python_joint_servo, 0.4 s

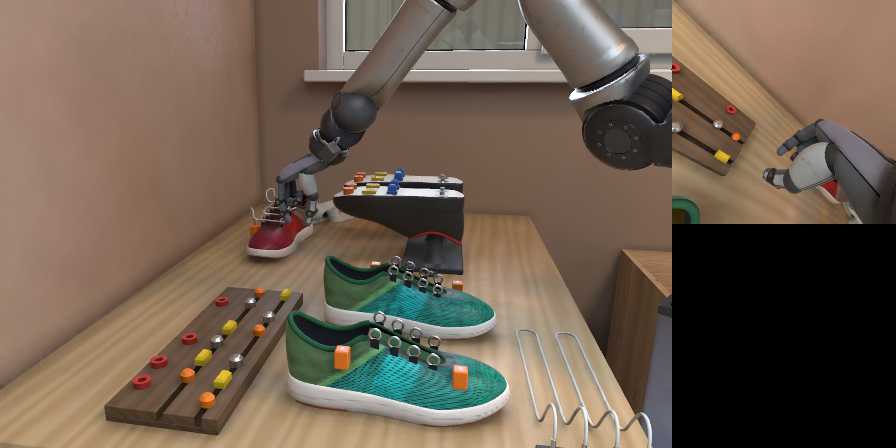R joints 156 24 -59 109 57 -4 -47, 299 -577 147, -1 0 -100, 38 -92 -1, 12, tips 12 22 105, 13 56 105, 6 37 62, -8 34 55. Torso joints 743. Base. Camera 855 112 382, -66 -70 -27, -73 68 0
arm.servo_j([2.716, 0.424, -1.030, 1.897, 0.989, -0.072, -0.814])
arm.gripper.move(0.012)
arm.move_thumb(0.012, 0.022, 0.105)
arm.move_index(0.013, 0.056, 0.105)
arm.move_middle(0.006, 0.037, 0.062)
arm.move_ring(-0.008, 0.034, 0.055)
torso.move(0.743)
base.move(0.000, 0.000, 0.000)

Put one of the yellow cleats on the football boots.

arm.servo_j([2.885, 0.837, -0.843, 1.824, 0.789, 0.228, -1.056])
arm.move_index(0.012, 0.056, 0.105)
arm.move_ring(-0.008, 0.033, 0.055)
